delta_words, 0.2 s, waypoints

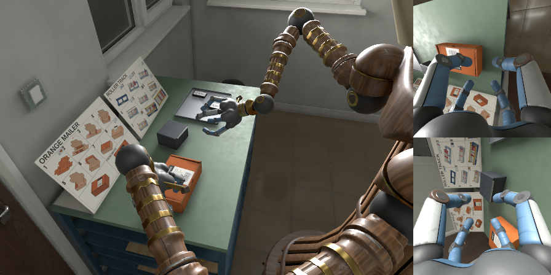R -20 781 991, -84 47 28, 9 62 -78, 75, tips 0 -47 179, 47 0 179, 0 47 179, -47 0 179. L -157 757 555, 11 94 32, 46 24 -86, 70, tips 0 45 179, 44 0 179, 0 -45 179, -45 0 179. Base. Camera 1783, -1 67 74, 100 2 0

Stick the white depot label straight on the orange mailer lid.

done
